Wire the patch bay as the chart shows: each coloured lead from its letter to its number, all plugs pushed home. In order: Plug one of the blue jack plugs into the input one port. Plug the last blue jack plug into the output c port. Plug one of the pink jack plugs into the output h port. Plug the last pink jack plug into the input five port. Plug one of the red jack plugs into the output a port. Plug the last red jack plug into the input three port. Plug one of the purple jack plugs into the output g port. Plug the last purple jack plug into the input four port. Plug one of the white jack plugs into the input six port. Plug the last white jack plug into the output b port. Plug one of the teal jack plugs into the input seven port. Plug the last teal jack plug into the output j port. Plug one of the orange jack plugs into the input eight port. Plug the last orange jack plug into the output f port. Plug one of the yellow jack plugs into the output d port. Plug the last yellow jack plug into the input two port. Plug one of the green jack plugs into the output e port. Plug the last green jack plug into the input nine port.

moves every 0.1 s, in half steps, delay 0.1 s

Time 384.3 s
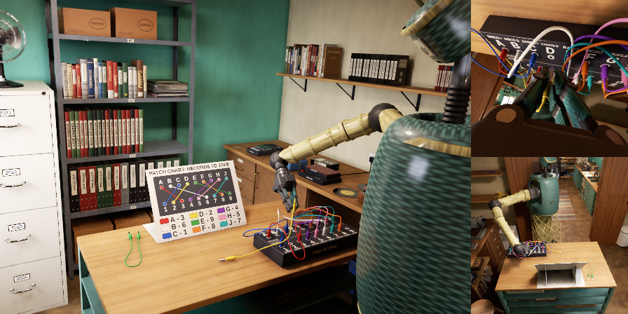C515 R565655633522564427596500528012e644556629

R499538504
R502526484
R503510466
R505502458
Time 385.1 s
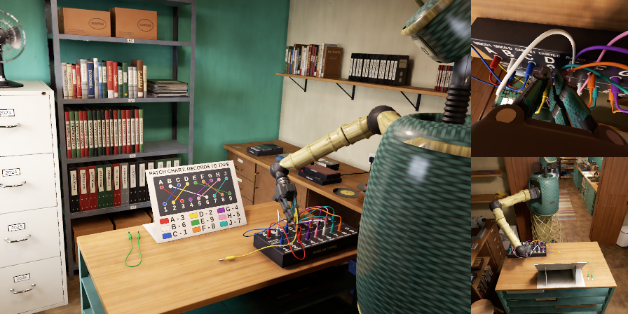C515 R566662625522565427596500528012e647558629

hold
R498498498
hold
hold
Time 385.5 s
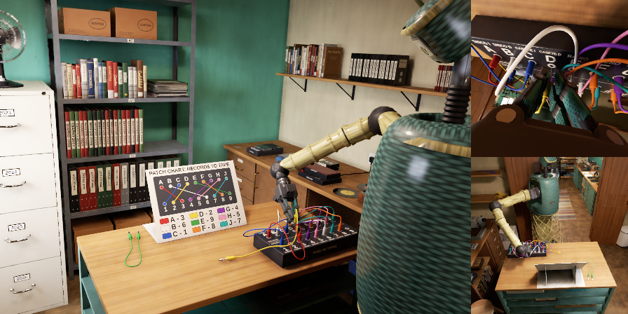C515 R566662624521565427596500528012e647558629

hold
hold
R500502498
R500504498
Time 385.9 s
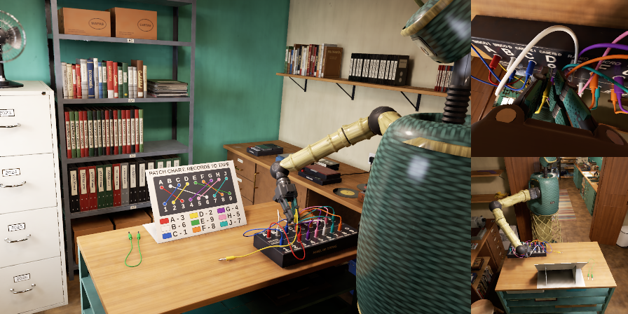C515 R566662624521565427596500528012e647558629

R500504498
R500504498
R500504498
R500504498
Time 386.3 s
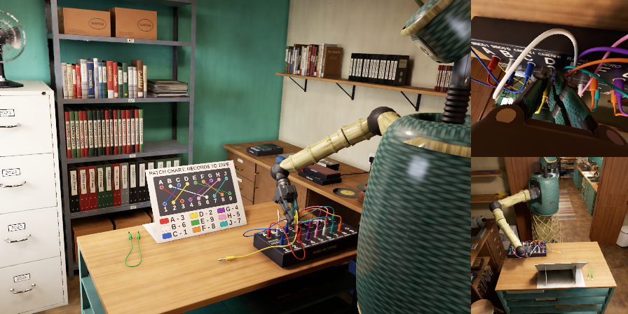C515 R566664624521565427596500528012e646558629

R498506500
R498506500
hold
R500506498
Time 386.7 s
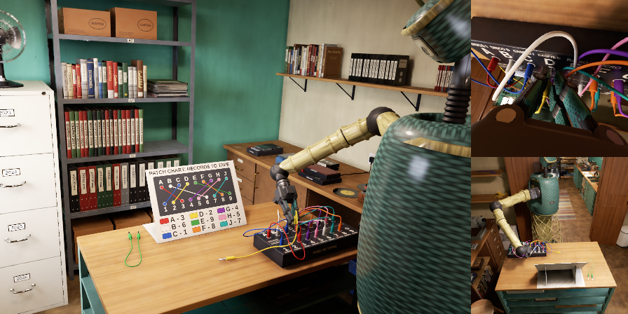C515 R566664624522564426596500528012e645558629

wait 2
R500504498
R500502498
R500498498
R498494498
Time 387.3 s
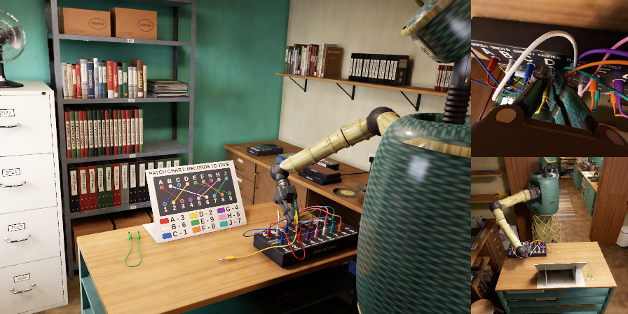C515 R566664624522564427596500528012e646558629

R498492498
R501494494
R501500492
R501504496
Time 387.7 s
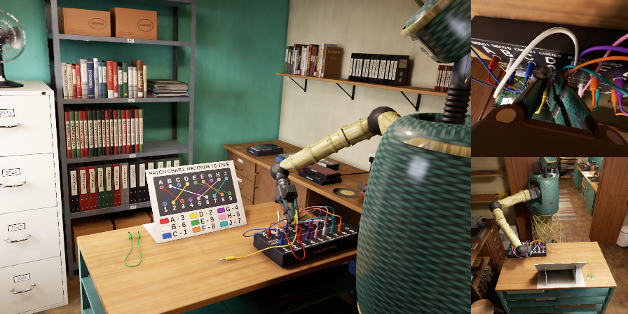C515 R566663624521565427596500528012e647558629

R500506498
R500506498
R500506498
R500508498
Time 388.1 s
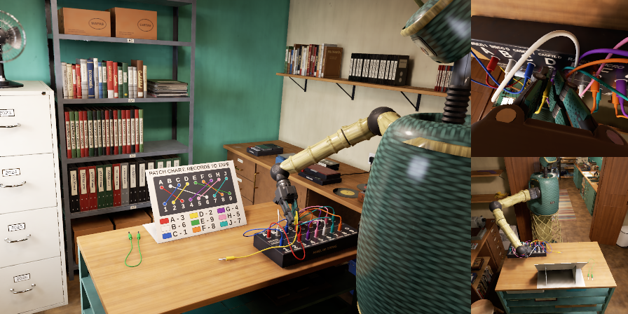C515 R566664623521564427596500528012e646558629

hold
hold
R502502500
hold
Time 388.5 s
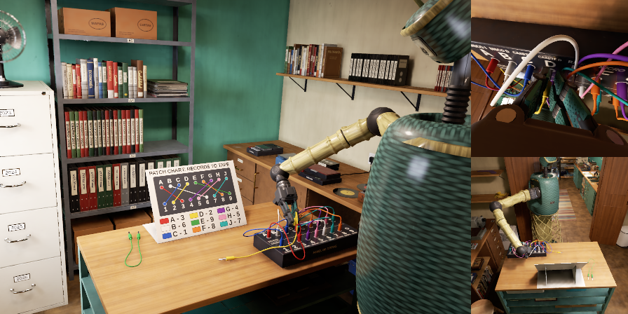C515 R566665623521565427596500528012e646559629

hold
R500500500496500497500
R500500502494500497500
R500500502496500497500
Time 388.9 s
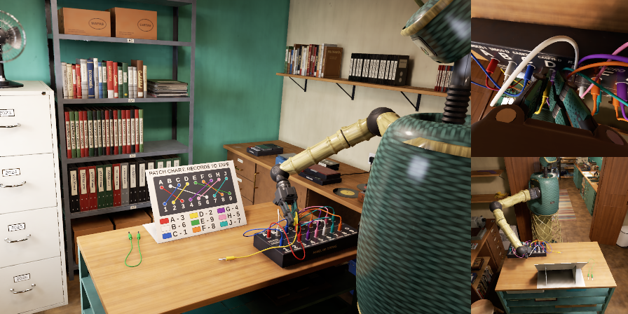C515 R566665623521563425596500528012e645559629

hold
hold
R502498500508498501500
R500498500517498505500
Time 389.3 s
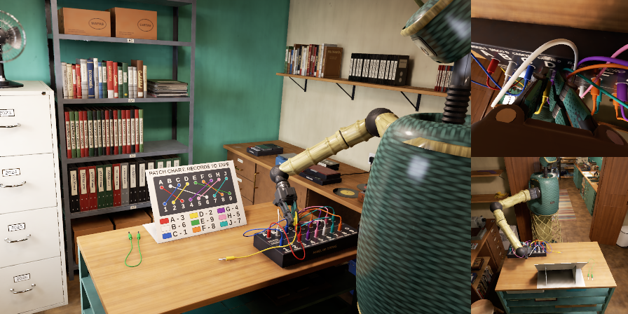C515 R566665624521563425596500527012e645559629

R502496502527498506500
R502494502533500507500
R502496500533500509500
R502498500533500509500
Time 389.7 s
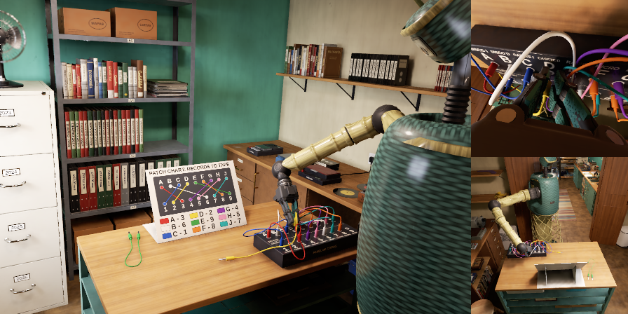C515 R566665624517578439596500528012e654555628

R502502502533500507500
R502504502535498508500
R502506502535498508500
R504506501535500510500e544500491
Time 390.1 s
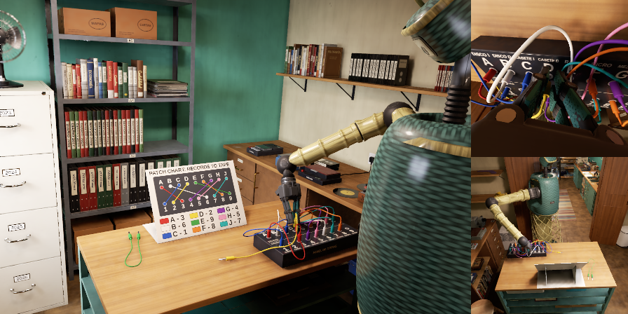C515 R566664624512591460596500528012e662552626

R504508503535500510500
R504510503531500507500
R502512502526500504500
R501518504
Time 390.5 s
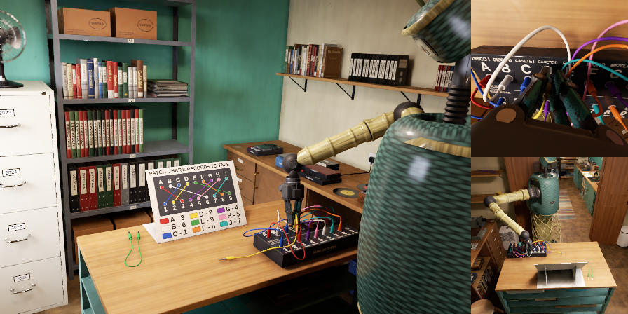C515 R566664623505598482596500528012e669551625

R503522505506500501500
R503526505
R503530505
R503530507
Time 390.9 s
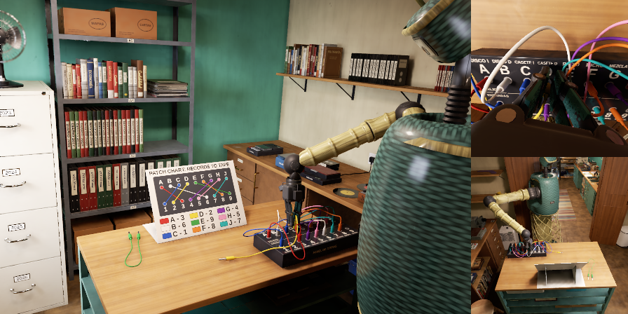C515 R566665623504599484596500527012e669552625

R503522507
hold
hold
R500502502500500500500
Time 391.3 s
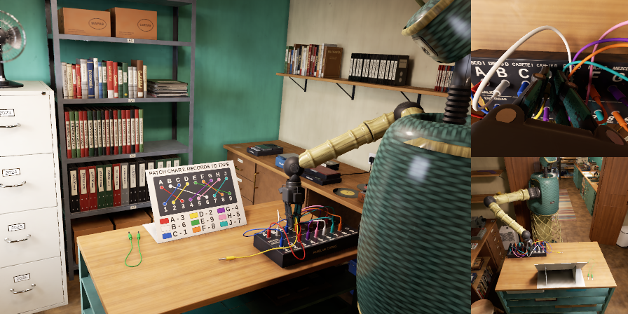C515 R566667623504599484596500528012e668552625

hold
hold
hold
R500498498500500500500
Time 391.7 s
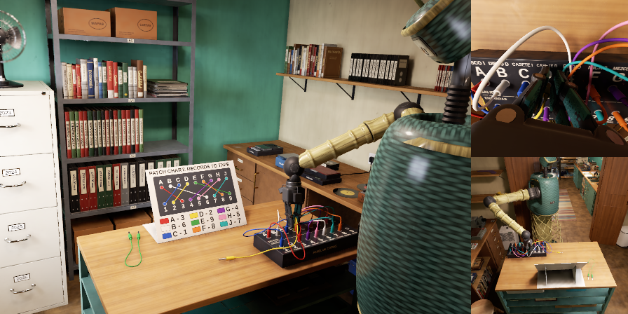C515 R566667623504599484596500528012e668552625

hold
hold
hold
R500498498500500500500
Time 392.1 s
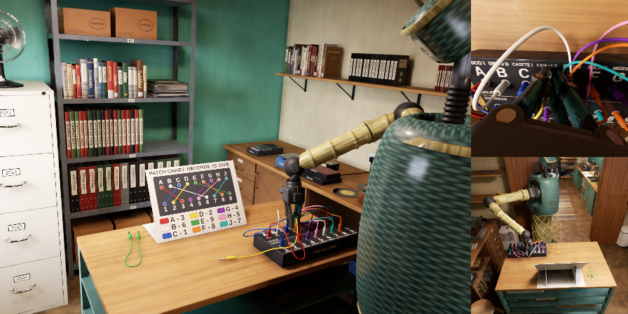C515 R566667623504599484596500527012e669552625

hold
hold
hold
R500498498500500500511
hold
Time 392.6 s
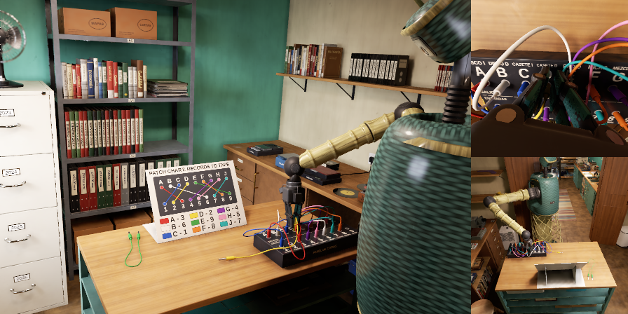C515 R566667623504599484596501527012e669552625

hold
hold
hold
hold
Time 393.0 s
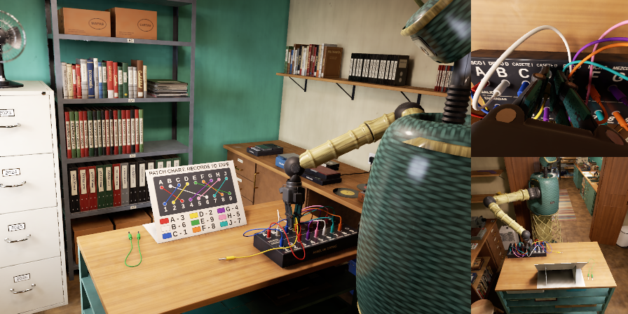C515 R566667623504599484596501527016e669552625

hold
R499498504
R499496508502498498500
R498474510504498499500
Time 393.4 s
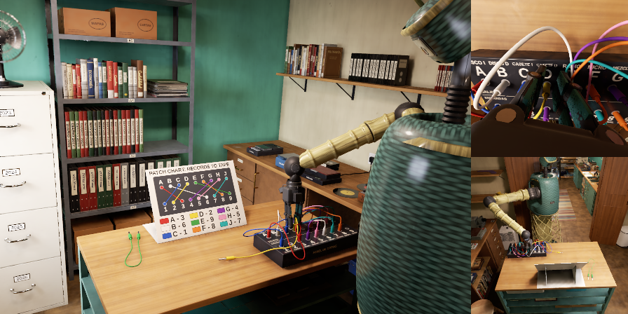C515 R566667624504599484596500528023e669551625

R495446509504498501500
R485418504506492503500
R477402492508486501500e511480494
R461408476514476504500
